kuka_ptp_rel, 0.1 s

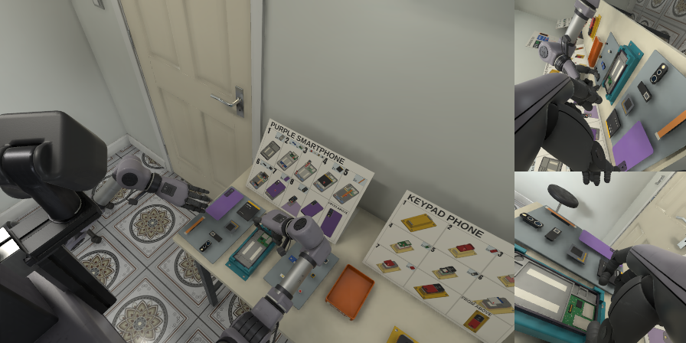R joints 38 2 64 -131 94 104, 576 -62 57, 1 17 -98, 13 98 17, 30, tips 15 15 109, 24 78 110, 5 44 74, -11 40 66, -27 38 59. L joints 12 33 117 -114 78 108, 469 190 143, 57 -1 -82, -10 99 -8, 96, tips 15 12 123, 26 -105 124, 5 -106 125, -16 -106 122, -40 -102 103. Torso joints 379. Base. Camera 142 -369 1021, 50 41 -76, 64 -77 1

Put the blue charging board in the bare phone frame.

R: PTP_REL {A1 0.22, A2 2.01, A3 -0.01, A4 0.54, A5 0.56, A6 0.06}
R: GRIP(33.1)
